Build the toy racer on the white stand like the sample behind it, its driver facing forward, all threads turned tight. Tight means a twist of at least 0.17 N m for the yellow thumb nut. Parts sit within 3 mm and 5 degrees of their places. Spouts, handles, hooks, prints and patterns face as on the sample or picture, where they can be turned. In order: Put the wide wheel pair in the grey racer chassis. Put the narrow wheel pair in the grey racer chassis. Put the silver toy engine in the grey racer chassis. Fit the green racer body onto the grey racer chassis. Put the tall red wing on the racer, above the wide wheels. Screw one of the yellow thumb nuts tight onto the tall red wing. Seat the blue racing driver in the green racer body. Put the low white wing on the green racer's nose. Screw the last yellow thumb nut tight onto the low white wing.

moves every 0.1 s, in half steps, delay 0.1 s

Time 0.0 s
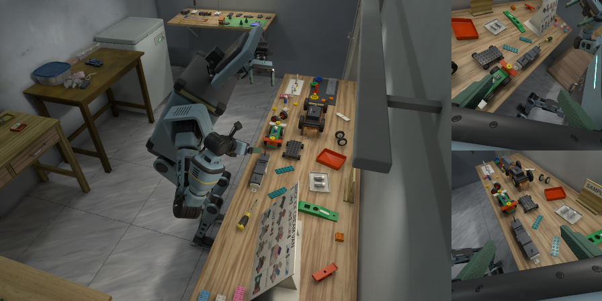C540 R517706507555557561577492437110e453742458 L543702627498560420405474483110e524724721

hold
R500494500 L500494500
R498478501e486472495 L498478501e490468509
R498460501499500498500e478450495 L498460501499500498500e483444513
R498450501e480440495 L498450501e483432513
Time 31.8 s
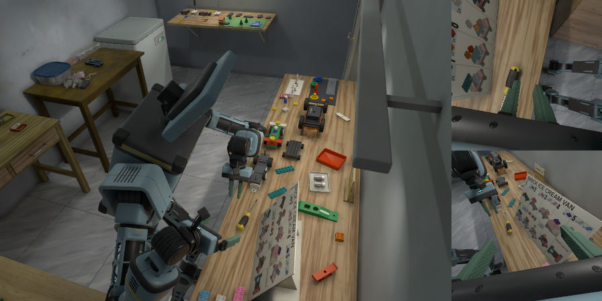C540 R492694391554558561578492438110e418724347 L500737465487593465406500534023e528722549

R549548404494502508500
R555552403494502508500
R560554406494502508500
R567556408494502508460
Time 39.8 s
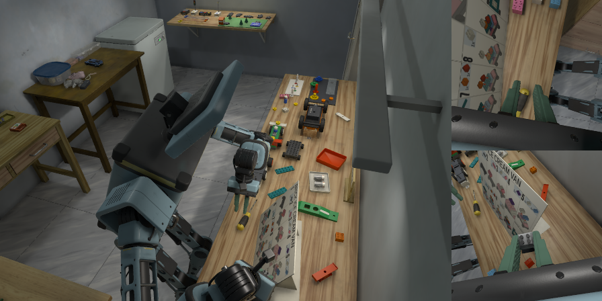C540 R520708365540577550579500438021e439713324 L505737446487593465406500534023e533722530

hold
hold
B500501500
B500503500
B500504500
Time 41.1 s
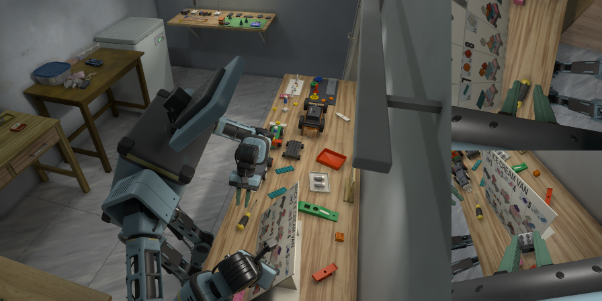C540 R523708374540577551579500438021e442714333 L507737455487593465406500534023e535722539

B500519500
B500520500
B500522500
B500523500
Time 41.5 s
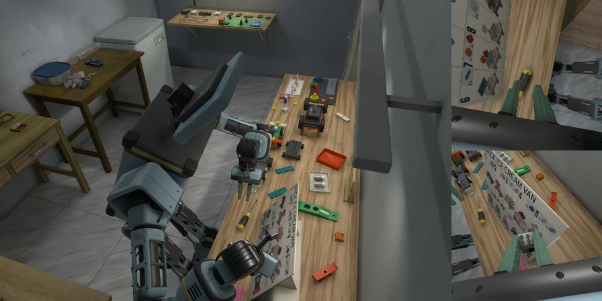C540 R525708382540577551579500438021e444714341 L510737463487593465406500534023e537722547

B500525500
B500526500
B500528500
B500529500
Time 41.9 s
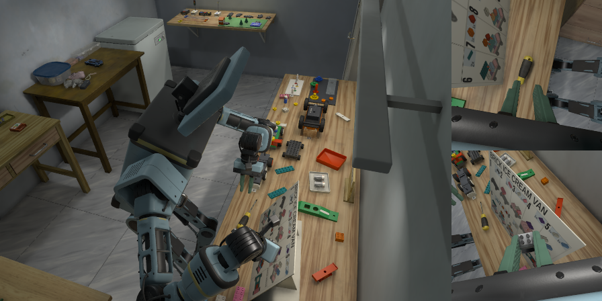C540 R528708393540577551579500438021e447714352 L512737474487593465406500534023e540722558

B500530500
B500531499
B500532499
B500533500
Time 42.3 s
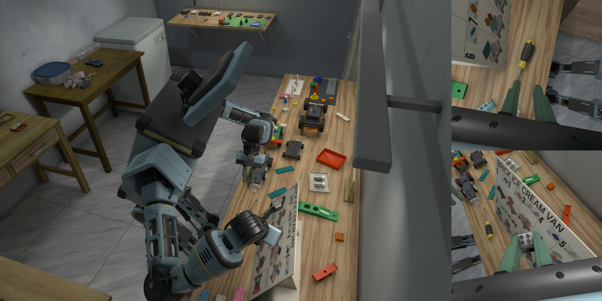C540 R531708406540577551578500438021e449714365 L515737487487593465406500534023e543722571

B500534500
B500534500
B500536500
B500537500
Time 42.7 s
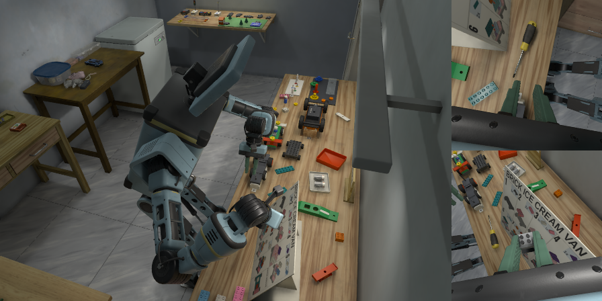C540 R534708421540577551579500438021e453714380 L519737501487593465406500534023e547722586

B500538500
B500538500
B501539500
B501539500
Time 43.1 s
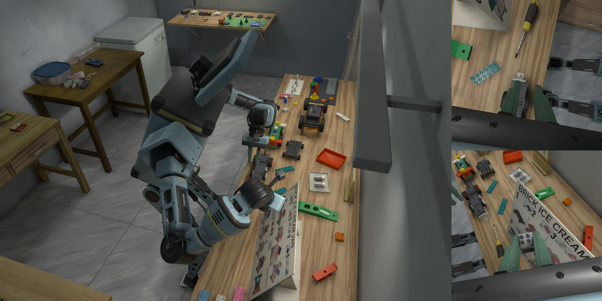C540 R538708437540577551578500438021e457714396 L523737518487593465406500534023e551722602

B500540500
B500540500
B500541500
B500541500
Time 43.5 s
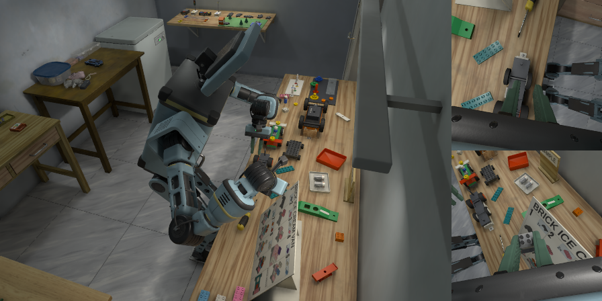C540 R543708454540577551579500438021e462714413 L527737535487593465406500534023e555722619

B500541500
B500541500
B500541499
B500541499
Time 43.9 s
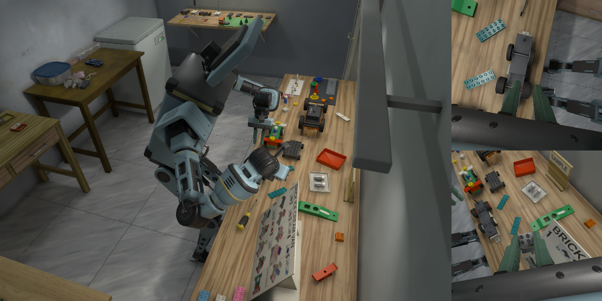C540 R547708471540577551578500438021e466714430 L532737552487593465406500534023e559722636

B500541500
B500542500
B500541500
B500540500
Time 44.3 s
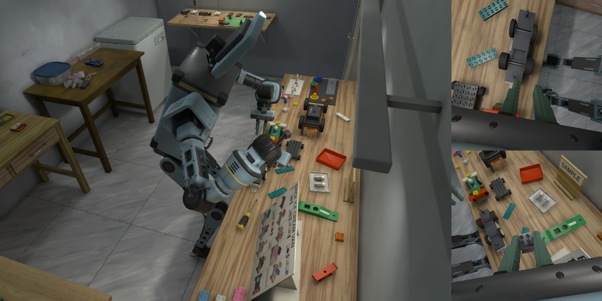C540 R551708489540577550578500438021e470714448 L536737569487593465406500534023e564722653

B500540500
B500540500
B500540500
B500539500
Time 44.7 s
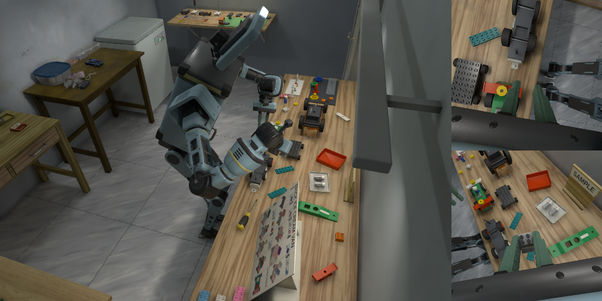C540 R556708505540577551578500438021e474714464 L540737586487593465406500534023e568722670

B500538500
B500537500
B500537500
B500536500
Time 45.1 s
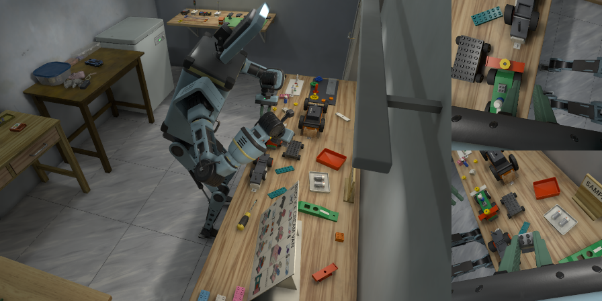C540 R560708521540577551578500438021e478714480 L544737602487593465406500534023e572722686

B500535500
B500534500
B500532500
B501531499
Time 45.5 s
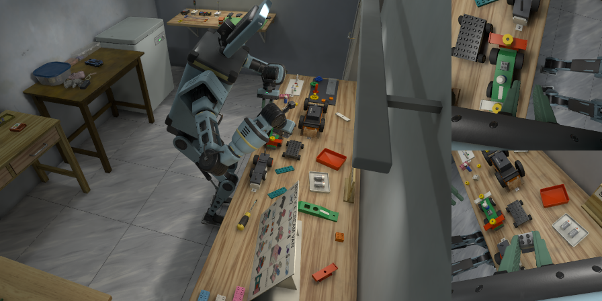C540 R563708536540577550578500438021e482714495 L548737616487593465406500534023e576722700

B501531499
B500530500
B500528500
B500527500
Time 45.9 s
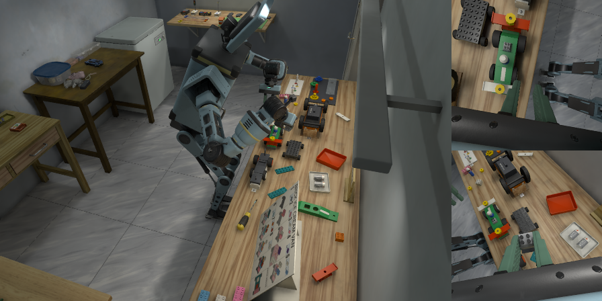C540 R567708548540577550578500438021e485714507 L551737629487593465406500534023e579722713

B500526500
B500525500
B500523500
B500522500
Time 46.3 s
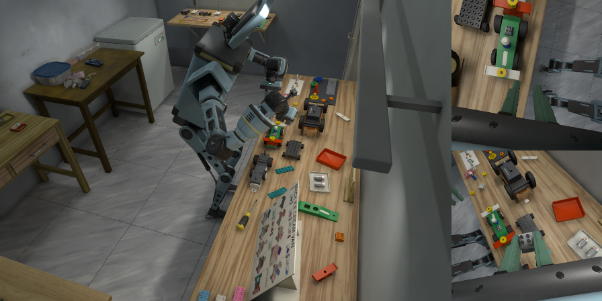C540 R569708558540577550578500438021e488714518 L554737639487593465406500534023e582722723

B500520500
B500519500
B500517500
B500515500
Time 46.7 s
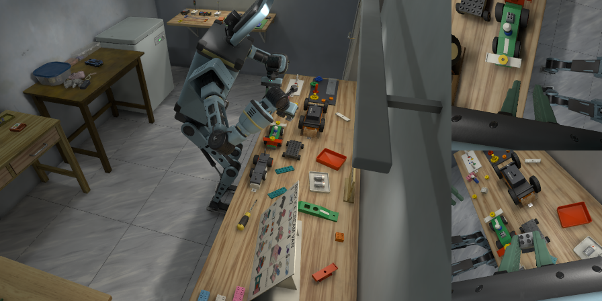C540 R571708567540577550578500438021e490714526 L556737648487593465406500534023e584722731

B500514500
B500512500
B500511500
B500509500
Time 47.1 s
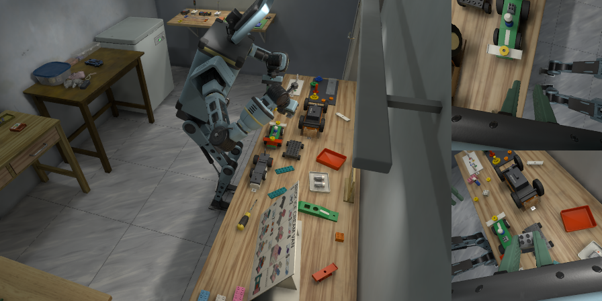C540 R573708572540577550578500438021e491714531 L557737652487593465406500534023e585722736

B500507500
B500506500
B500504500
hold
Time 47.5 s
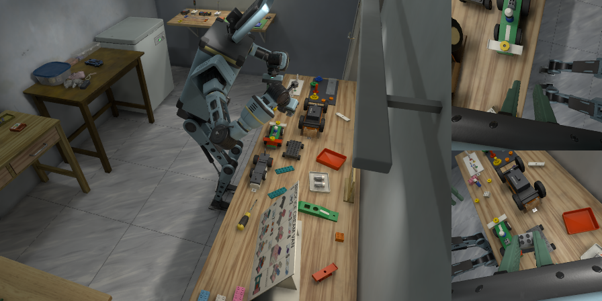C540 R573708574540577550578500438021e492714533 L558737655487593465406500534023e586722739

hold
hold
R497510480500512500500
R491522459500526500500
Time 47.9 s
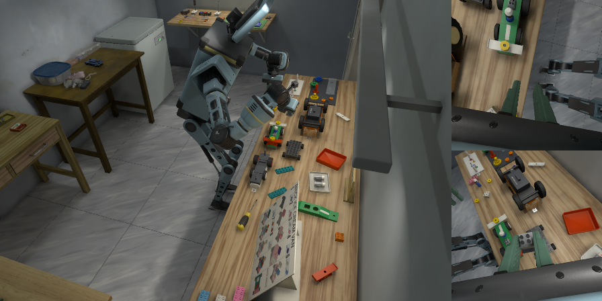C540 R573709572542577549576500435021e490713533 L558737655487593465406500534023e586722739

R484534438500540500500e435522505
R478542425500550500500e429534513
R473548422500558500500e427542521
R468548426498560501500e432550531
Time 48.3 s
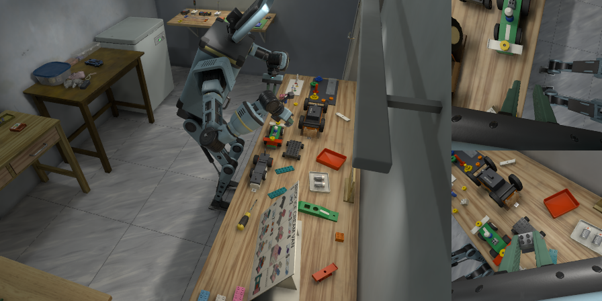C540 R569718558556576532549500413021e475720536 L558738655487593465406500534023e586723739

R453554432499556502500e433562545
R436560438501550502500
R420562455501544502500
R411564476498542501500
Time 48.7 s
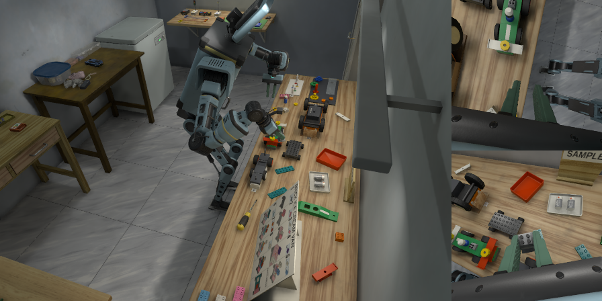C540 R556729545564576509514501401021e460734548 L558737655487593465406500534023e586722739

R411574491498544501500
R420584496501546502500
R442590499501542502500
R465588499501538502500
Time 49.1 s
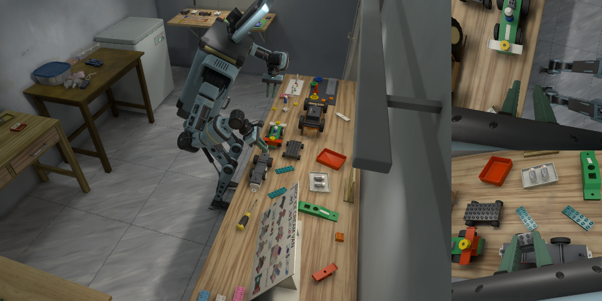C540 R538749543563577486478500403021e443746571 L558737655487593465406500534023e586722739

R482570503501528502500e483532577
R493548504500516500500
R499524504500508500500
R501508502
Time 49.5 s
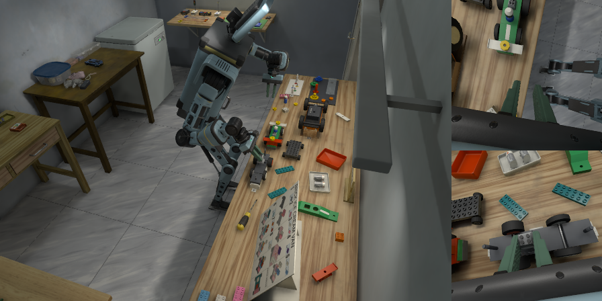C540 R537757544561577479467500406021e441751583 L558737655487593465406500534023e586722739

hold
hold
R507506504
R512510507
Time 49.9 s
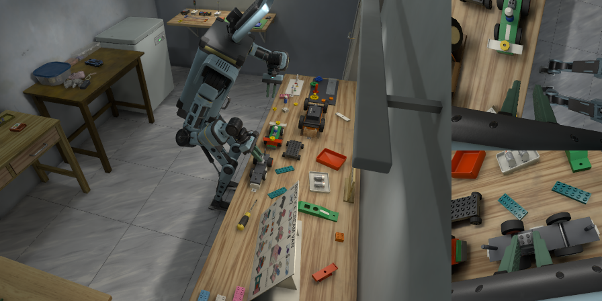C540 R538758544560577479467500406021e442751583 L558737655487593465406500534023e586722739

R509508504
hold
hold
hold
R498502501
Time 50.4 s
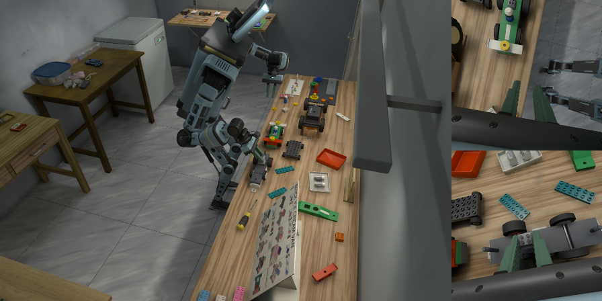C540 R539759545560577479467500406021e442752583 L558737655487593465406500534023e586722739

hold
R498506501
R500510500
R500512500
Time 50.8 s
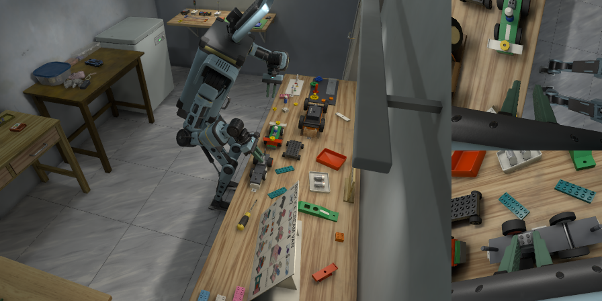C540 R538760545561577479467500406021e442752584 L558737655487593465406500534023e586722739

R498512501
R498512501
R500500500
hold
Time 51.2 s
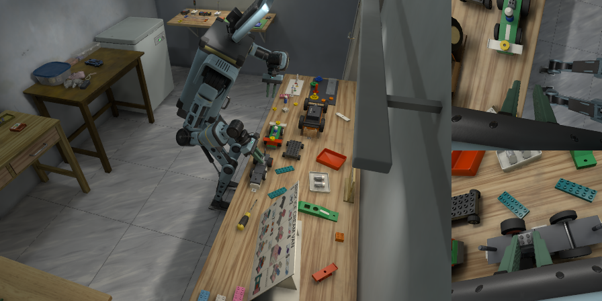C540 R538761545560577479467500406021e441752585 L558738655487593465406500534023e586722739

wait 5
R499502498
hold
hold
R501504502
R503504503
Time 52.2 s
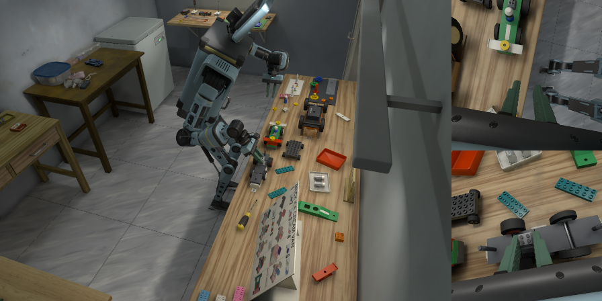C540 R538761545561577479467500406021e442752585 L558737655487593465406500534023e586722739

hold
R501504502
hold
R496500499
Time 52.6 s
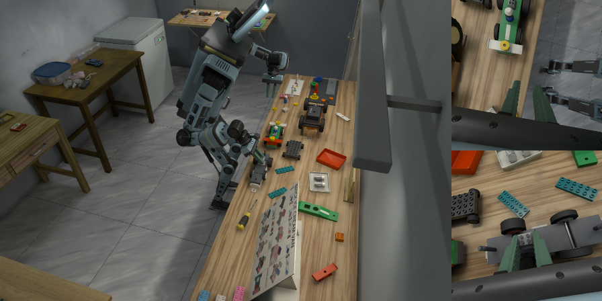C540 R539761545560577479467500406021e442752585 L558737655487593465406500534023e586722739

R496502499
R498504499
R500504500
R502502499
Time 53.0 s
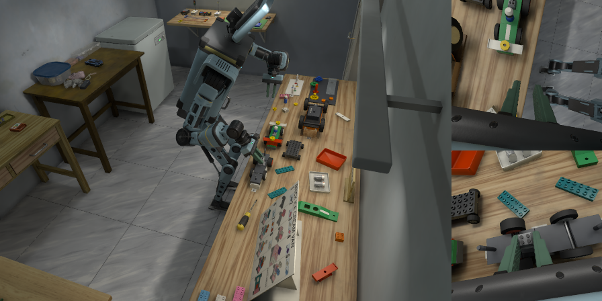C540 R538762545561576479467500406021e441752586 L558737655487593465406500534023e586722739

R504502501
R502502501
R498504501
R494504502
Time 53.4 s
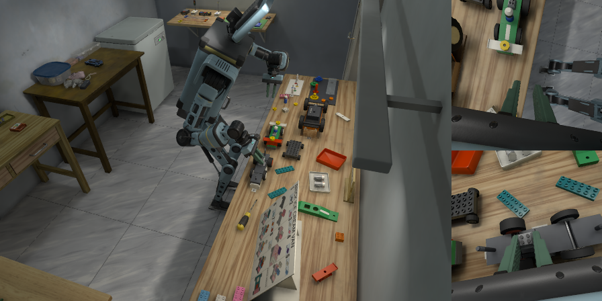C540 R539762545560577479467500406021e441752586 L558737655487593465406500534023e586722739

R494504502
R498504501
hold
R501504498
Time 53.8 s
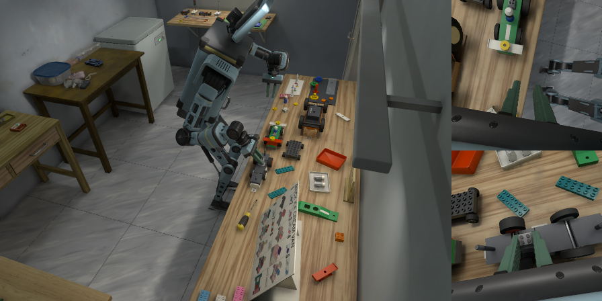C540 R538763545561576478467500406021e441752587 L558737655487593465406500534023e586722739

hold
hold
R500504500
R499504502
R499504504
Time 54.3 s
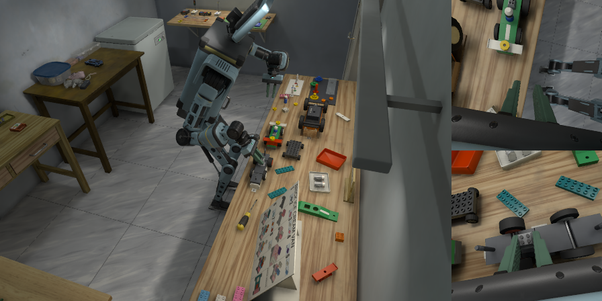C540 R538763545561576478466500406021e441752586 L558737655487593465406500534023e586722739

R499504502
R500504500
hold
hold
R500500500500500500500
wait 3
R500500500500500500511
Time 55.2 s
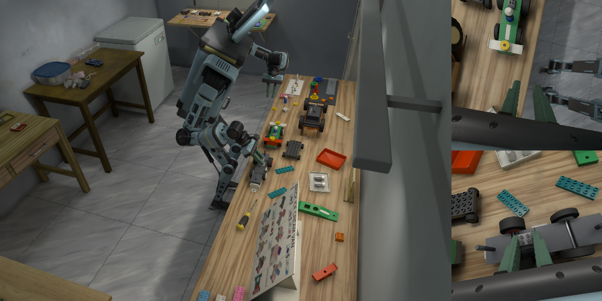C540 R539763545561576478466500406021e441752586 L558737655487593465406500534023e586722739

hold
hold
hold
R500494500
R499478498
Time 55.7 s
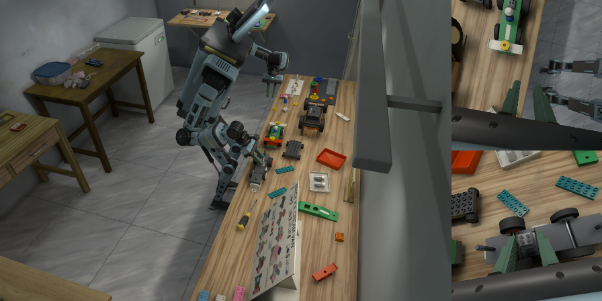C540 R538762545561576478466500406032e441752586 L558737655487593465406500534023e586722739

R504456493500496500500
R511436480499486498500
R519428470501474496500
R525432460500466494500
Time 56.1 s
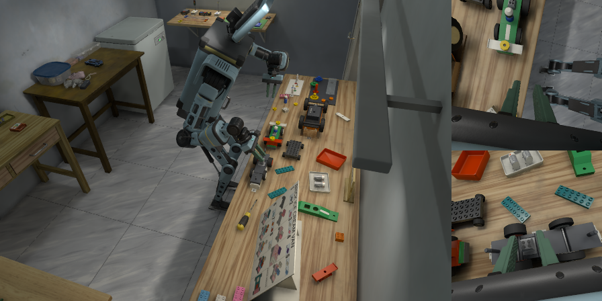C540 R540752542563576483473500404032e444748574 L558737655487593465406500534023e586722739

R526440456498464492500
R518458466498472492500
R511474480499482496500
R506488490499492498500
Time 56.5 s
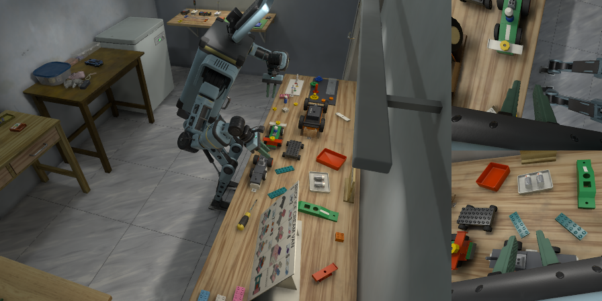C540 R544741535569573497496500400032e448742562 L558737655487593465406500534023e586722739

hold
R500500500
hold
hold
B500498500
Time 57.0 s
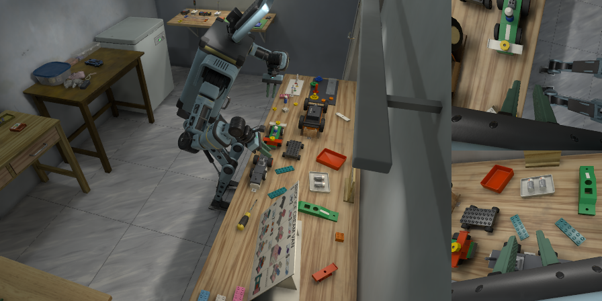C540 R545740534569572498498500400032e448742562 L558737655487593465406500534023e586722739

B500496500
B499494500
B499492500
B499489500
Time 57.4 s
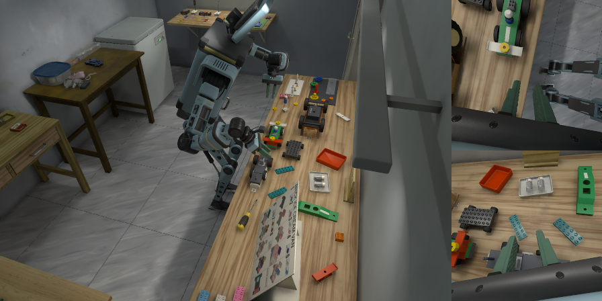C540 R544740532569572498498500400032e447742560 L557737653487593465406500534023e585722737

B499487500
B498485500
B498483500
B498481500
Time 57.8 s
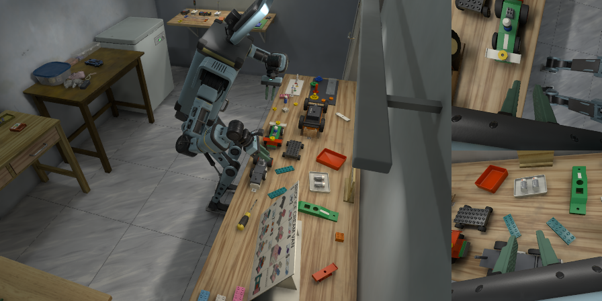C540 R541740525569572498498500400032e445742554 L555737646487593465406500534023e583722731

B498478500
B498477500
B498475500
B497473500
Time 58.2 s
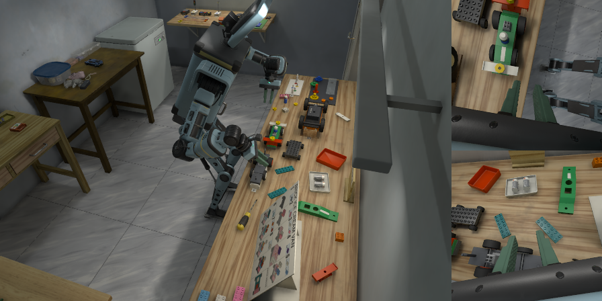C540 R538740516569572498498500400032e441742544 L552737637487593465406500534023e579722721

B497471500
B497470500
B497468500
B496467500
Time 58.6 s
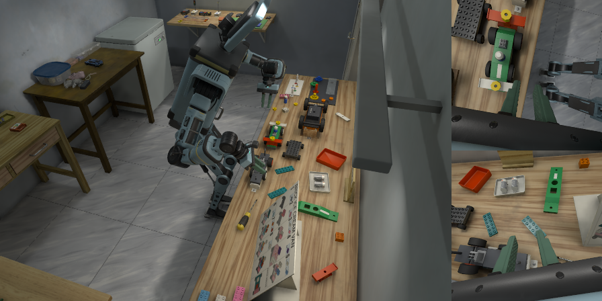C540 R534740504569572498498500400032e437742532 L547737625487593465406500534023e575722709

B496466500
B496465500
B497463500
B497462500
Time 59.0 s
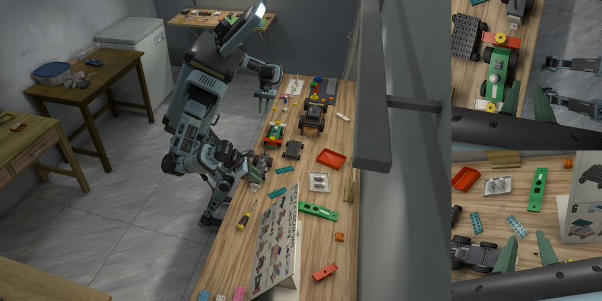C540 R529740490569572498498500400032e432742517 L542737611487593465406500534023e570722695

B496461500
B496461500
B496461500
B496460500
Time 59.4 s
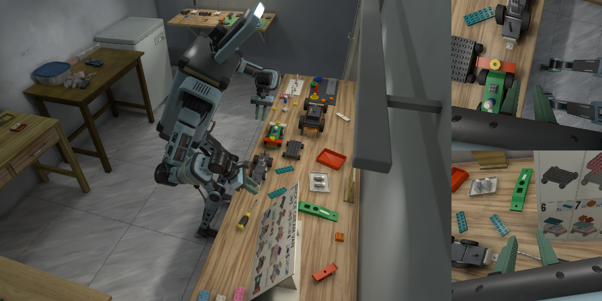C540 R522740471569572498498500400032e426742501 L535737592487593465406500534023e564722679

B496460501
B496459501
B496459500
B495459499
